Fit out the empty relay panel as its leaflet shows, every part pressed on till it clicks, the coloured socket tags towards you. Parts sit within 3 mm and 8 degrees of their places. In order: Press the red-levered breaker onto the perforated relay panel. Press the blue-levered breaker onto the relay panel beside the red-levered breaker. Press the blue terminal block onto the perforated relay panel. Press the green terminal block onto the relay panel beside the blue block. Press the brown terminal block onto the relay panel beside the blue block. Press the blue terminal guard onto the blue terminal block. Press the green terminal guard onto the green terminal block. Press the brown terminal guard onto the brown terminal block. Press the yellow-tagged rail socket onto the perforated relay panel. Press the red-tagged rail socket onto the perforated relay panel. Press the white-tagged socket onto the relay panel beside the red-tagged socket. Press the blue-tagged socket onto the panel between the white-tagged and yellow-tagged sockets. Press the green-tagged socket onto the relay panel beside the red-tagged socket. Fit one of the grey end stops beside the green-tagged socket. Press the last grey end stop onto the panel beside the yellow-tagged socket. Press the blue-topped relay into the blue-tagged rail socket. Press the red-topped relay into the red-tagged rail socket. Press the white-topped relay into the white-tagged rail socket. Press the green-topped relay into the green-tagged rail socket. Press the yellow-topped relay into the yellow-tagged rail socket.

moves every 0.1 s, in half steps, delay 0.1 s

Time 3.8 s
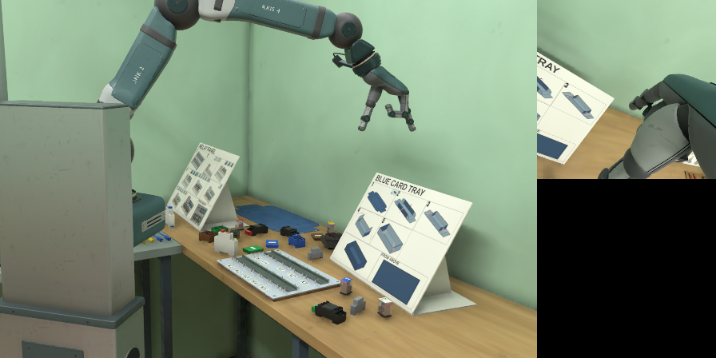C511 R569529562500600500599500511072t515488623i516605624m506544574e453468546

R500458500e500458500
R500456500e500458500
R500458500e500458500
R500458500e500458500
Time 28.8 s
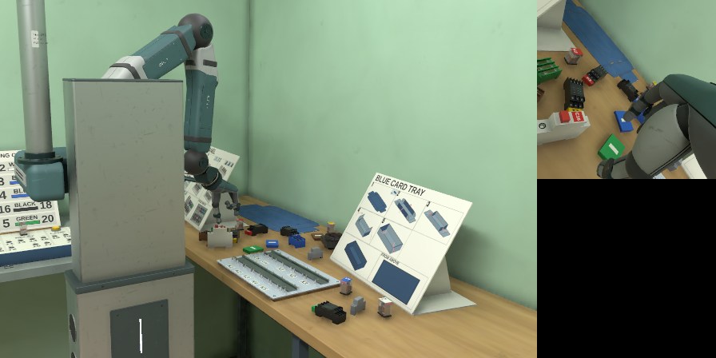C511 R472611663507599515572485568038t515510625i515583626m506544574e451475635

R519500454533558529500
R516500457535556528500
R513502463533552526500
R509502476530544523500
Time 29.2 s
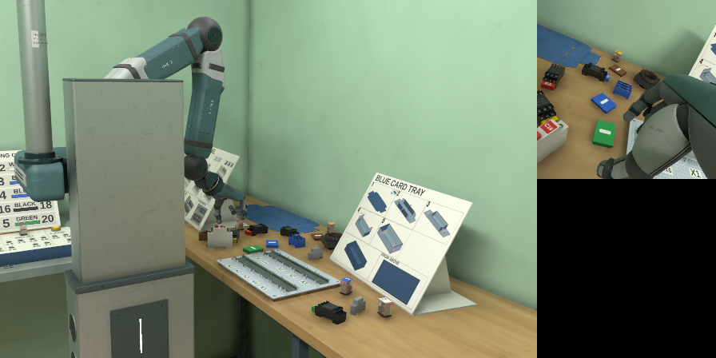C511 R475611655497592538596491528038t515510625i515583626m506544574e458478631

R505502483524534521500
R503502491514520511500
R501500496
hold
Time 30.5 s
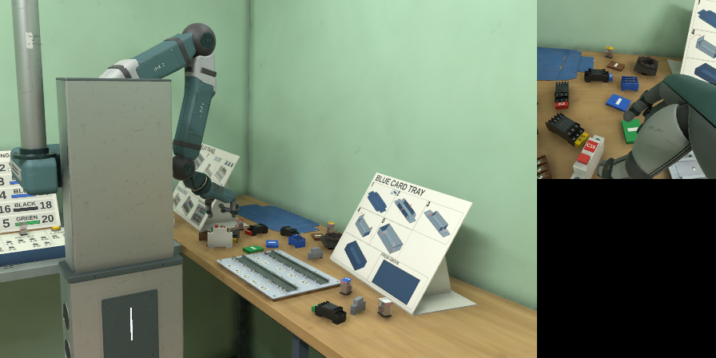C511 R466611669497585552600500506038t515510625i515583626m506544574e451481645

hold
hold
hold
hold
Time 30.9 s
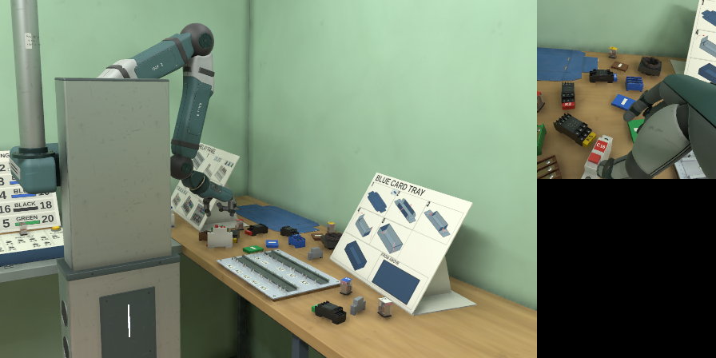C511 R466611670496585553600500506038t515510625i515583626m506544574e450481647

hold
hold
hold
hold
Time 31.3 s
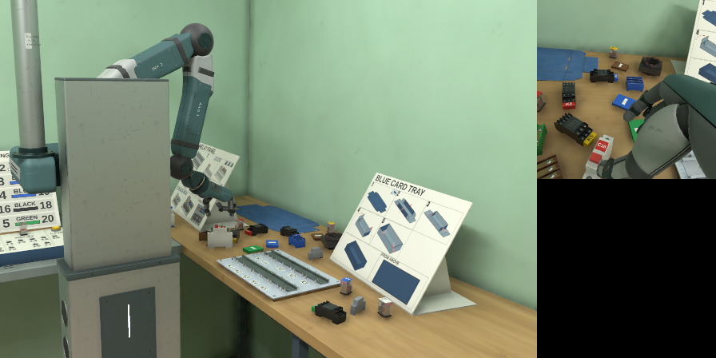C511 R465611670496585552600500506038t515510625i515583626m506544574e450481647

R499518518500496500500
R498538534503494500500
R498548531503494500500
R499548518
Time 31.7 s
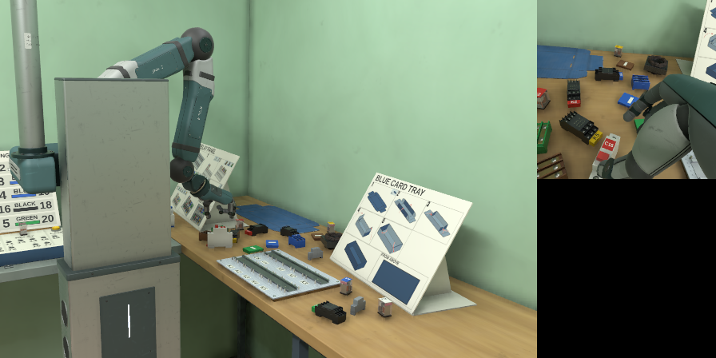C511 R465615674495585553600500509038t515510625i515583626m506544574e450485650

R499542507
R499532501
R500518500
hold
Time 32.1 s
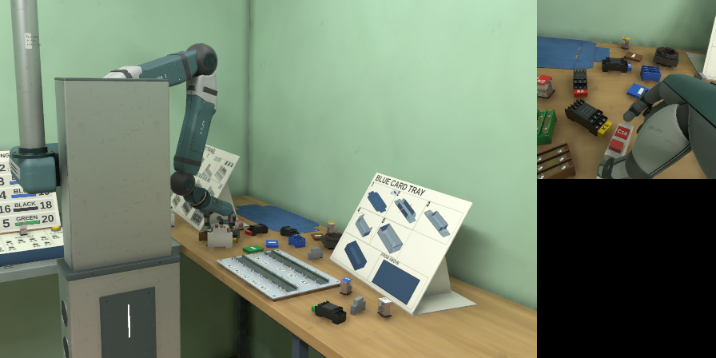C511 R465624677494584553599500510038t515510625i515583626m506544574e453495654

hold
hold
Rt500505500i500490500
hold
R500502500t500505500i500495500
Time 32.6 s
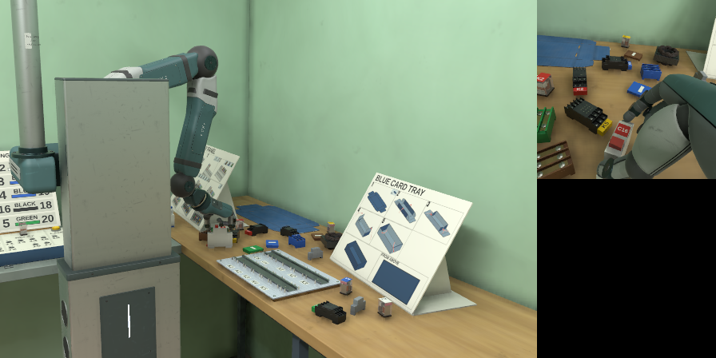C511 R465624677494584553599500510036t515511625i515581626m506544574e453495654

R500504500497498500500t500504500i500497500
R499502501490492499500t500504500
R500498503482484496500t500504500
R500498506472474495500t500502499i500496499
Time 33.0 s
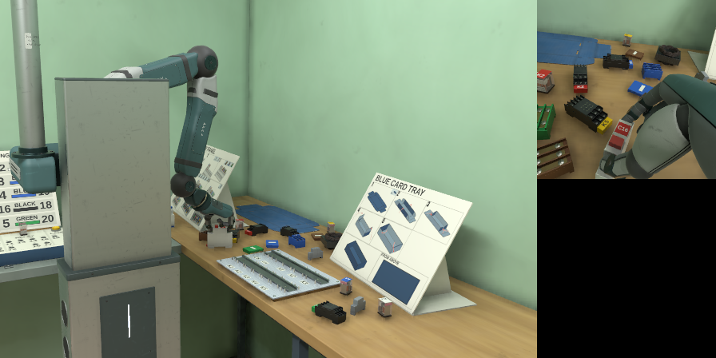C511 R465625677493586551599500513028t515517625i515575626m506544574e453495654

R502498507466464492500t500502499i500495499m500500498
R502498507464458488500t500503499i500494499m500500497
R499498507466456487500t500504500m500500497
R499498507469456484500m500500498
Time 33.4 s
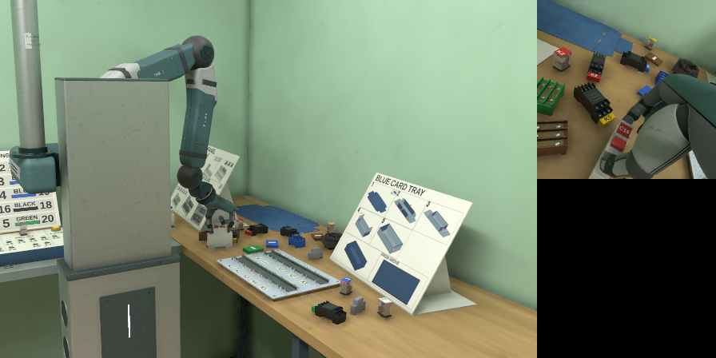C511 R465625677490596527593499537027t515516624i515573625m507544572e450488653

R497500506474456484500
R497500506478464485500
R499500504486474489500
R499502501496494499500
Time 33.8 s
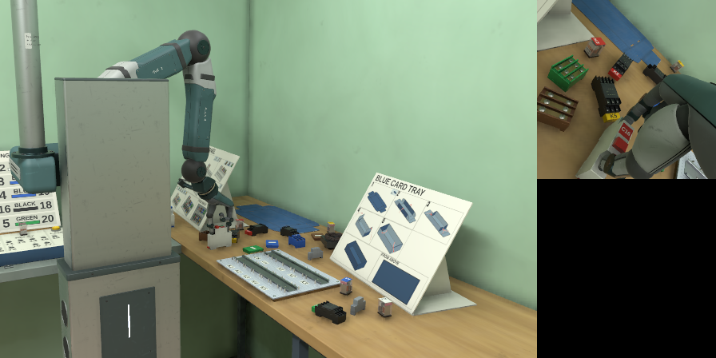C511 R465625677497600504577500564027t516516625i515573625m507544570e447485654

R500502500506510506500
R500502500506512506500
hold
hold
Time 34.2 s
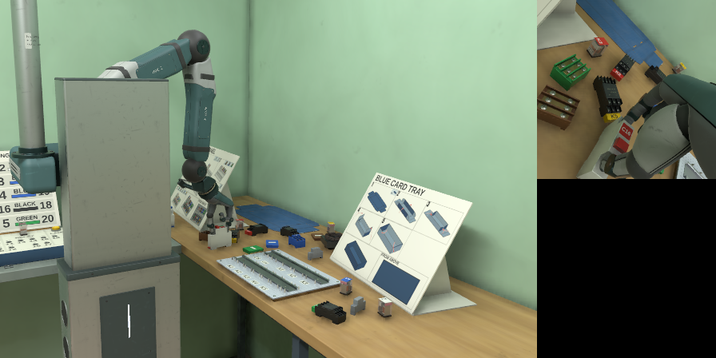C511 R465625677496600505577500563027t515516625i515573625m507544570e447485654

R500500500t501507499i501494499m500500499
R501496499t501514498i502488498
R501480499t502521496i503480495m500500497
R508462497500502500500t502523495i503478494m500500497
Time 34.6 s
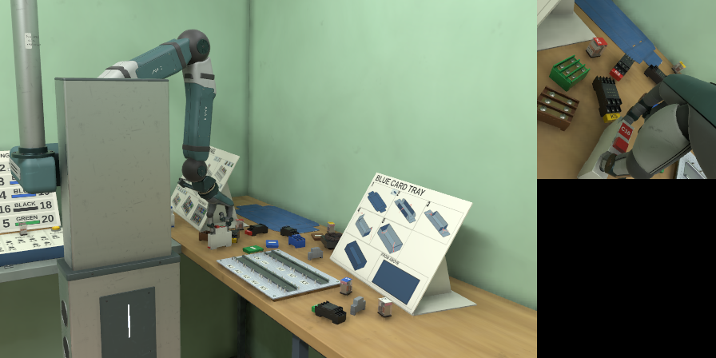C511 R465624677496600505578500563026t515517624i516572625m507544569e447484654

R537456488500508500500t502523495i502478494m500500497
R565460479500516500500m500500497
R585470487500516500500m500500497
R588482501500514500500
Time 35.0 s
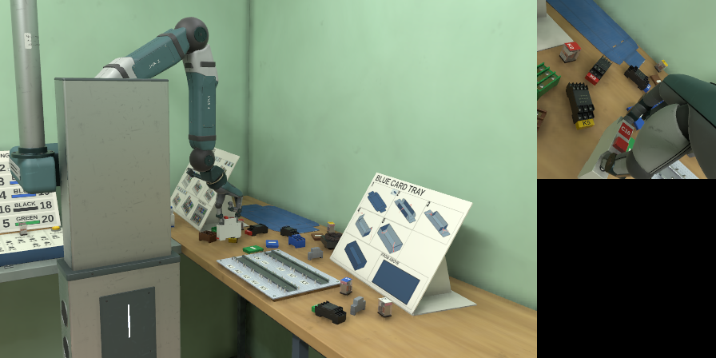C511 R475616675496600505582500557025t515518624i515572625m507544565e447477647

R575490520i503478494m500501498
R557494527
R533496518
R511498505
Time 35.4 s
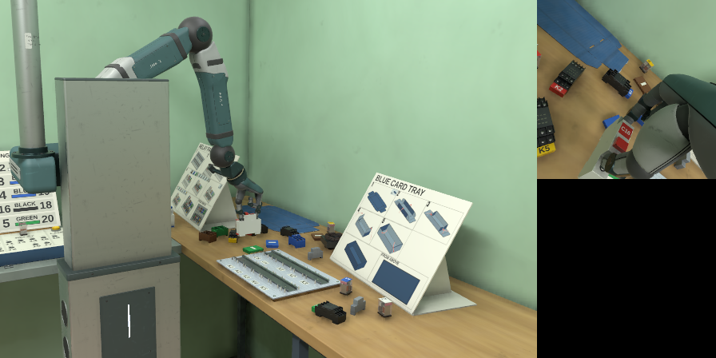C511 R489614679496600505585500553025t515518624i515572625m507545563e450476644

hold
hold
B496500500
B486500500
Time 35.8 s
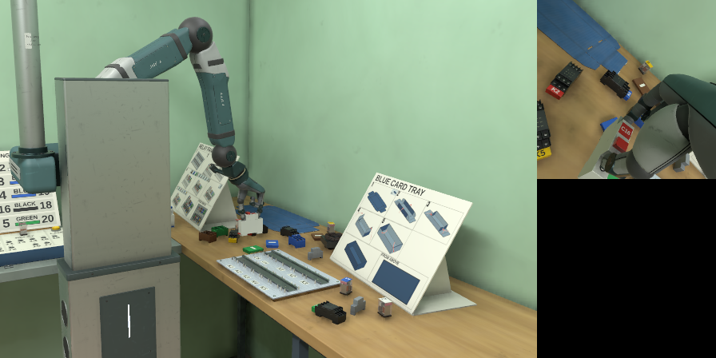C511 R490614679497600505585500553025t515518624i515572625m507545563e450477644

B471500500
B458500499
B448500499
B443500499
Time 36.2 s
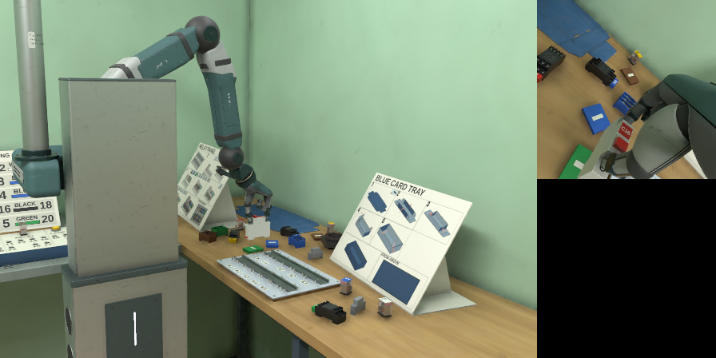C511 R497614667497600505585500553025t515518624i515572625m507545563e456477634

B442500499
B447500499
B455500499
B467500500
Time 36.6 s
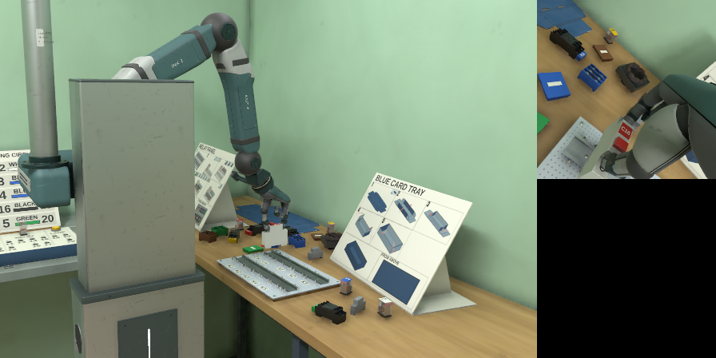C511 R510614646496600506585500552025t515518624i515572625m507545563e468477613

B482500500
hold
hold
hold
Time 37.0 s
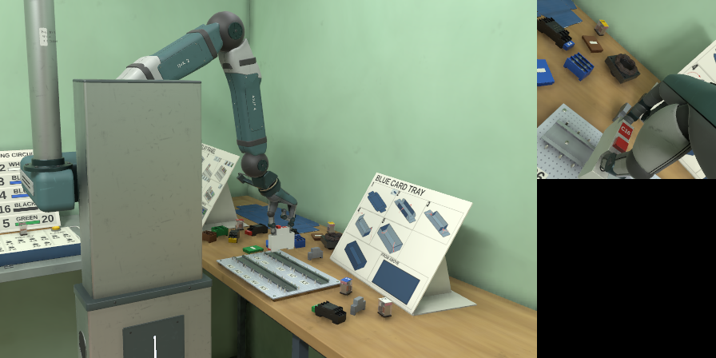C511 R513614641497600505585500552025t515518624i515572625m507545563e473477605

hold
hold
hold
hold
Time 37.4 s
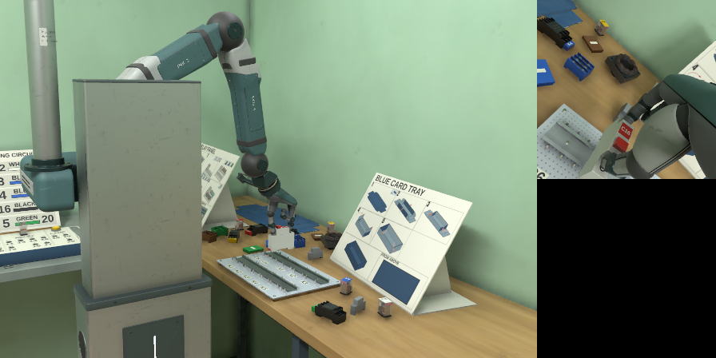C511 R513614641497600505585500552025t515518624i515572625m507545563e473477605

hold
hold
R499502501503504500500
R497508503504506501500
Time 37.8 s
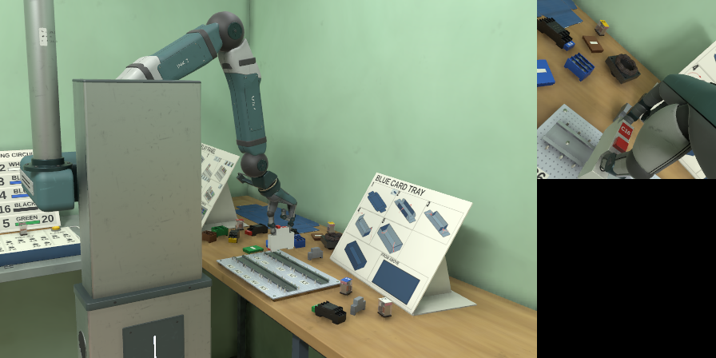C511 R513614641497600506585500552025t515518624i515572625m507545563e473477605

R499514501504504501500
R500518500
R500518500
R500514500
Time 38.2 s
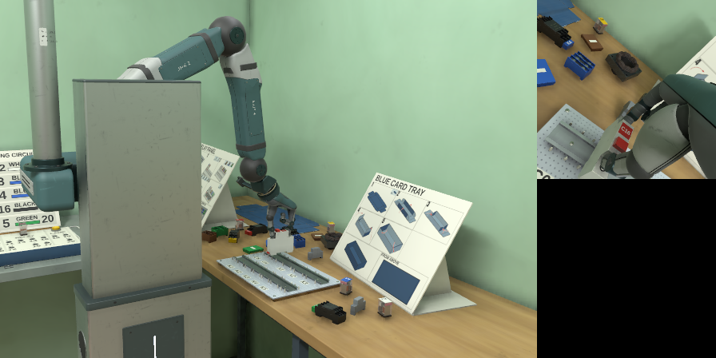C511 R513617641496600508587499550025t515518624i515572625m507545563e474479607

R500510500
R500510500
R500510500
R500510500
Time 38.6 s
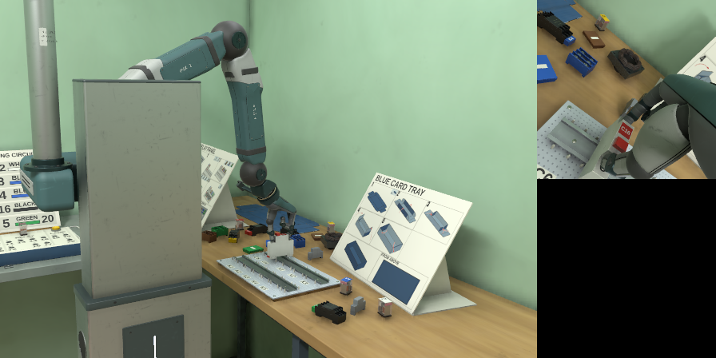C511 R513620641496600508587499550025t515518624i515572625m507545563e476482607

R500512500
R501516499
R500520497
R499522499
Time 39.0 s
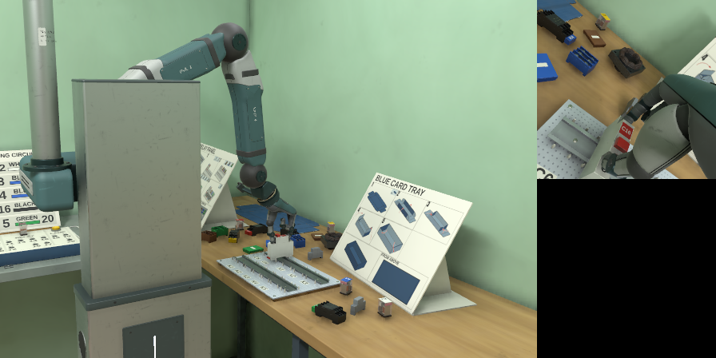C511 R513621641496600508587499550025t514518624i516572625m507545563e476483608

hold
hold
R501506499
R500496500
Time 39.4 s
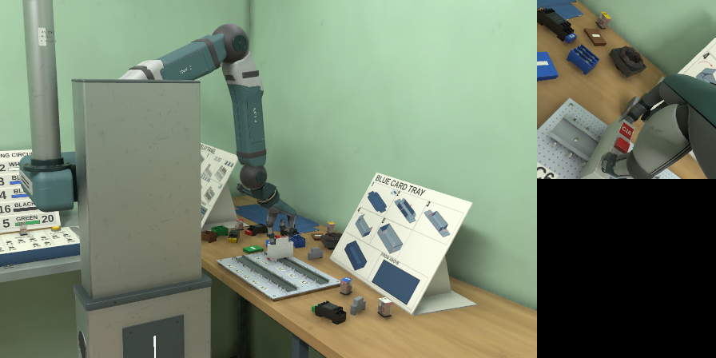C511 R513622641496600508587499550025t514518624i516571625m507545563e476484608

R499496499
hold
hold
hold
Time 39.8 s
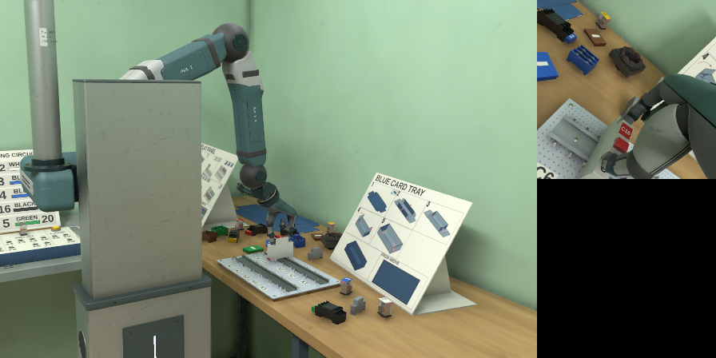C511 R513621641496600508587499550025t514518624i516572625m507545563e476483608

R500500500t501511499i501488498
R500496500t500499500i500499500
R500470500t500498500i500502500
R497444506500498500500t500496500i500504500
R480440533497486497500t501493500i500510500m500499503
R458456565494472494500t501495500i500509500m500499507
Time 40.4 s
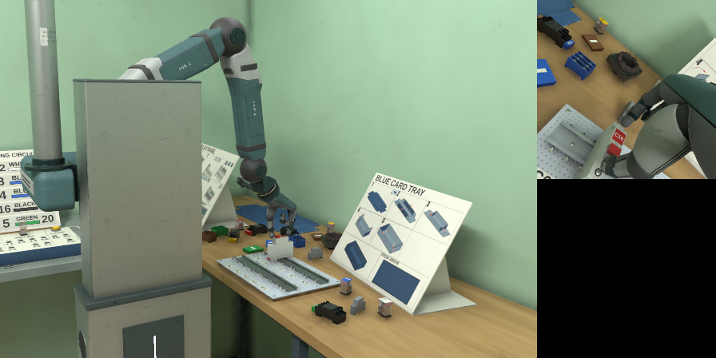C511 R513615642496600508586499550029t514515624i515574625m507545563e474478606

R437476592491460492500m500498507
R421490607493454490500t501500500m500500506
R409496610494452489500m500500505
R404498607494452489500
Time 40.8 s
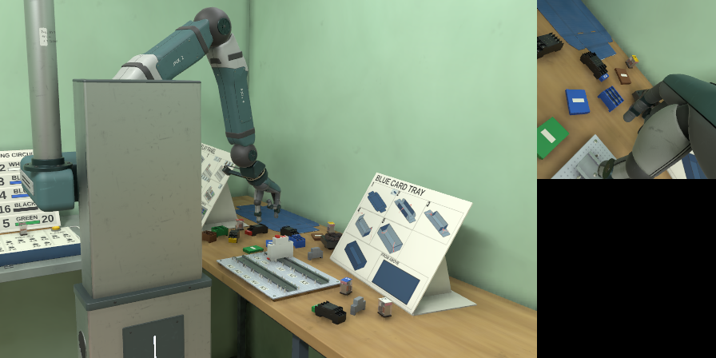C511 R501609659501600502569498572037t514511624i515583626m507543570e463474614

R402500606494452489500
R399502606494454489500
R397504603497454489500
R395502602497456489500
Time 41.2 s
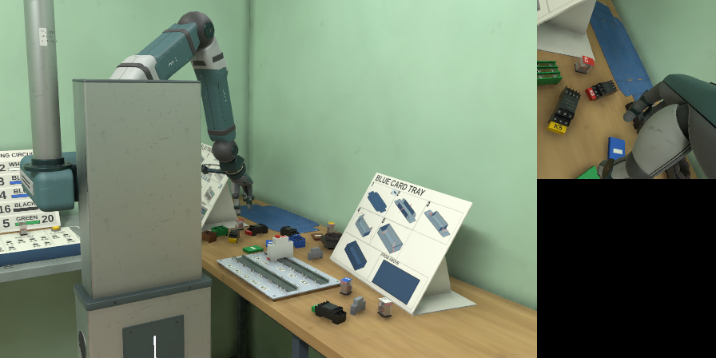C511 R481609681510600499540497592037t515511624i515583625m507543574e451476624

R395502599497458489500
R395502596500460489500
R392502596500462489500
R391502595500462489500
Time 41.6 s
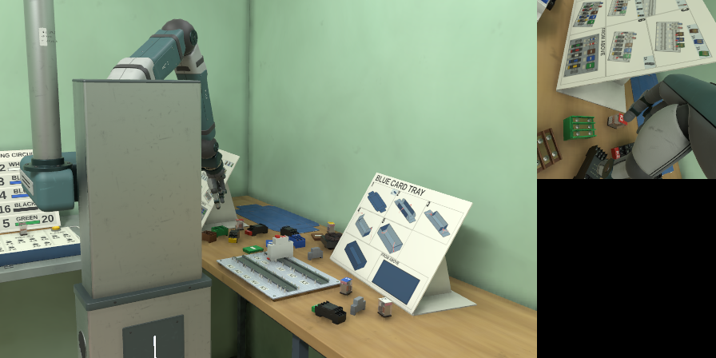C511 R460609702519598501508497600037t515511624i515583625m507543574e439480633

R388502589501464490500
R386502585501466490500
R386502576501466490500
R389502568501468490500
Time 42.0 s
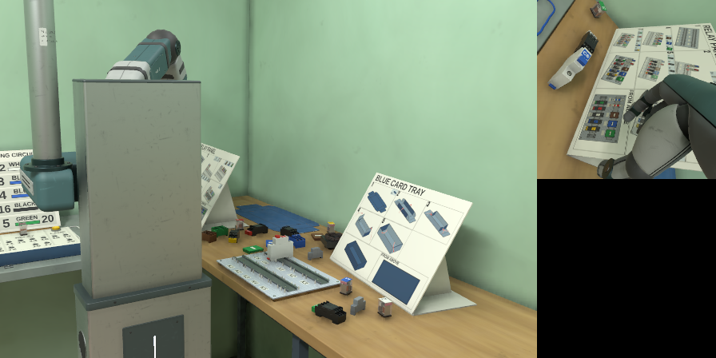C511 R438609722526596507481498598037t515511624i515583625m507543574e426487639

R400502556501474493500
R413502545503478494500
R433502530501484496500
R450500521503488497500
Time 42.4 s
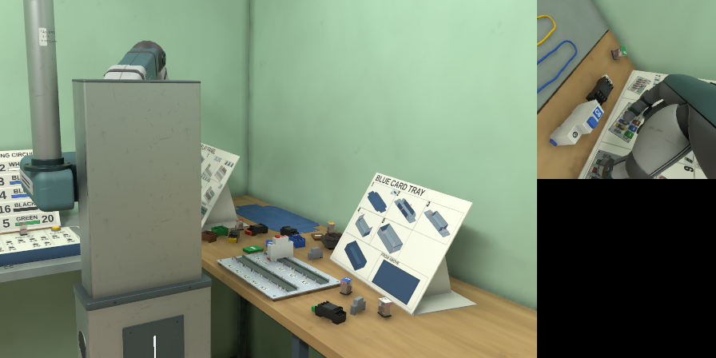C511 R417610735530595513461500592037t515511624i515583625m507543574e416494643

R471500511501494499500
hold
R497500500
hold
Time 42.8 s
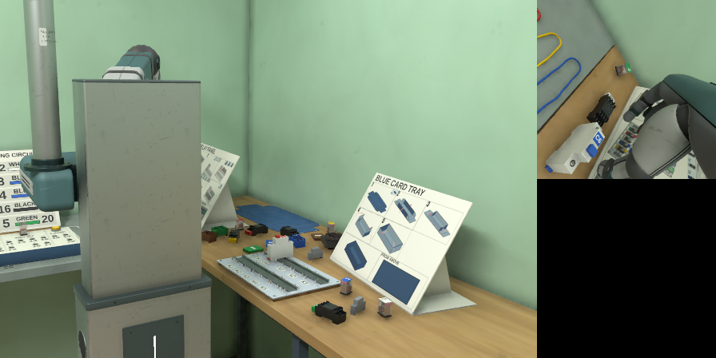C511 R410610738530594515456500590037t515511624i515583625m507543574e413496644

R500502503
R509522508499506504500
R517542514497514509500
R516552512496512507500
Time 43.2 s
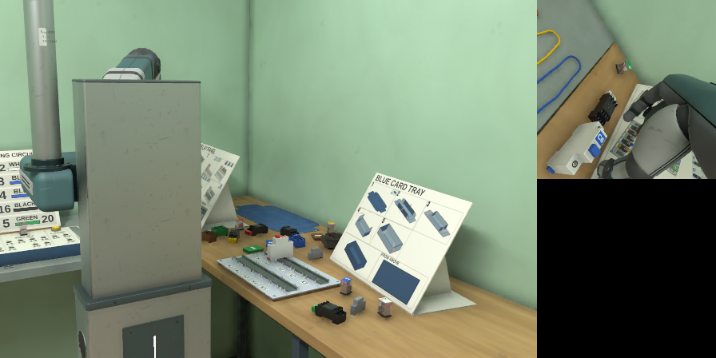C511 R411613739529595513459500591037t515511624i515583625m507543574e413498644

R509550505499506504500
R501540501
R500528500
R500516500
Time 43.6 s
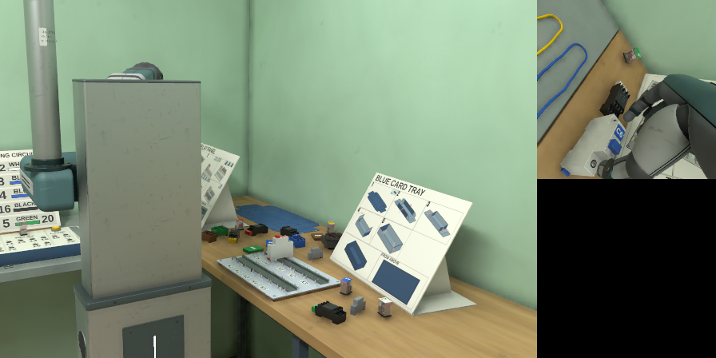C511 R413623740527596511463500593037t515511624i515583625m507543574e414508647

hold
hold
R501500499
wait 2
Rt500505500i500495500
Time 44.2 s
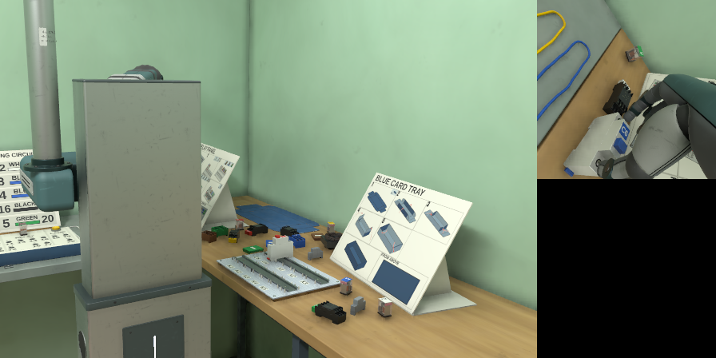C511 R413624740527596511463500593037t515511624i515583625m507543574e414510647

hold
Ri500495500
Rt500504500i500495500
Rt500504500i500495500
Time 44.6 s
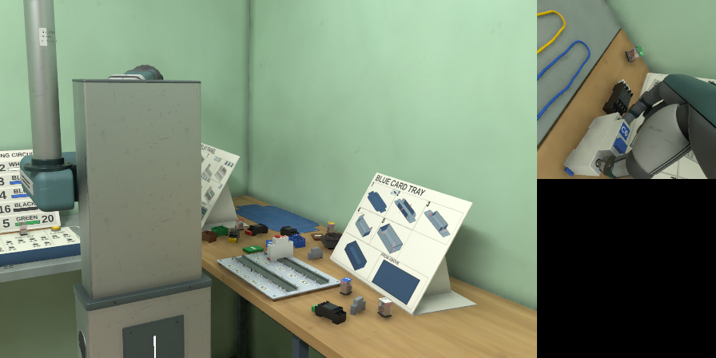C511 R413624740527596511463500593030t515515624i515578626m507543574e414510647

hold
Rt500501500i500498500
R500500500t500502499i500497499m500500499
R500502500t500503499i500496499m500500497
R500504500
R500502500499504504500m500500497
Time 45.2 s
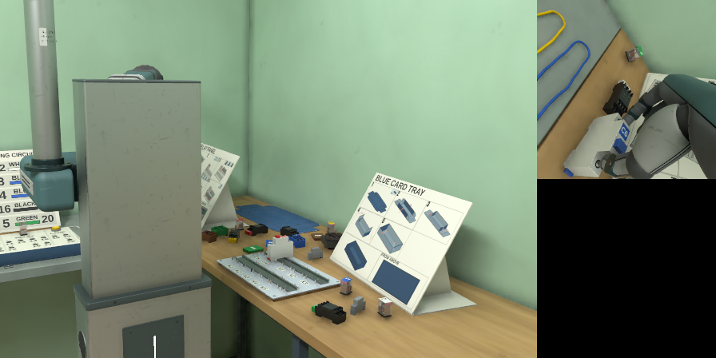C511 R413624740527596511463500593027t515517624i515574625m507543573e414510647

R501502501496514510500
R503502503493524519500
R506500503494534524500
R506500503494540530500
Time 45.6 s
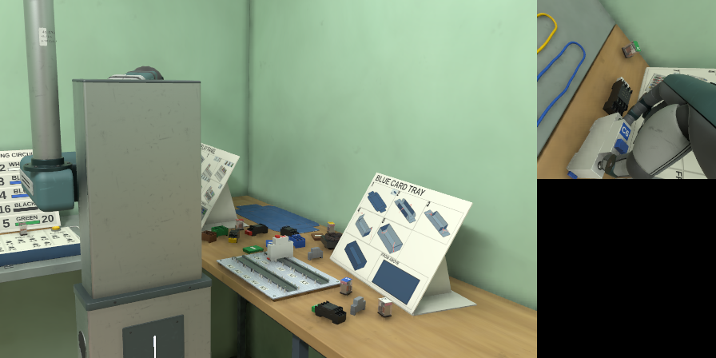C511 R413625740520598506472500596026t514517624i515574625m507543570e415511647

R506502500497544533500
R506502500499544533500
R506502500502542530500
R506502500503536525500
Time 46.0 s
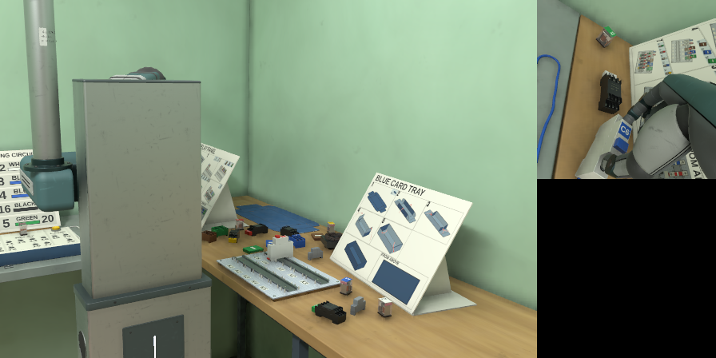C511 R413625740498600500504500600026t514517624i515574625m507543570e416511647

R506502500505530521500
R504502498
R500502500500496497500
R499502501497490492500
